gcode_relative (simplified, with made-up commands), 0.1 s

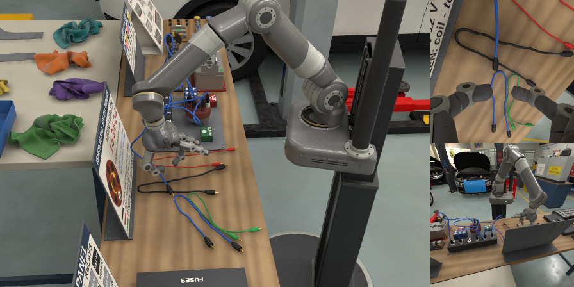R 523 246 112, -18 -9 -98, -75 -63 20, 28, tips 0 -27 158, 30 125 157, 0 24 160, -30 125 157. Base. Camera 198 1501 1171, 11 -79 -60, -99 -17 3

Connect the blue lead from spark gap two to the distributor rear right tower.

G91 G1 X1.4 Y1.2 Z-5.6 A-0.4 B0.0 C-0.3 S27.3
